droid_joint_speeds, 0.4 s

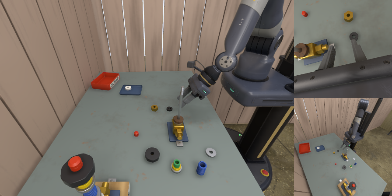R joints -39 40 118 -112 26 147, 443 193 75, 64 -1 -77, -1 -100 0, 41. Torso joints 517. Base. Camera 567 711 444, 4 -83 -56, -100 -2 -3

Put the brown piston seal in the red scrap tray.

[-0.27, -0.05, -0.24, 0.22, -0.23, -0.58, 0.56, 0.000, 0.000, 0.000, 0.000]
